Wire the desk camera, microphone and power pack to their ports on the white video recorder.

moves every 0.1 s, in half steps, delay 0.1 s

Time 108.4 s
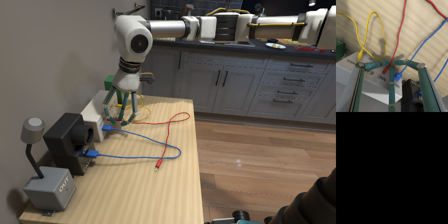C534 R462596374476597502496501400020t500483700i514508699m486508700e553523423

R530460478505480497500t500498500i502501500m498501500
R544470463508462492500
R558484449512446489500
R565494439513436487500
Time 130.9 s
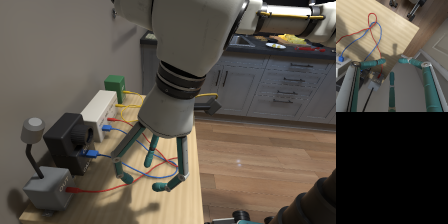C534 R493573304478598502490499401045t500471700i525514700m476514700e536510387

hold
hold
hold
hold
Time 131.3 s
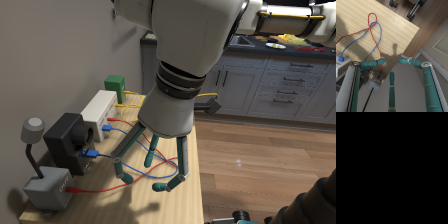C534 R493573304478598502490499401045t500471700i525514700m476514700e536510387

done
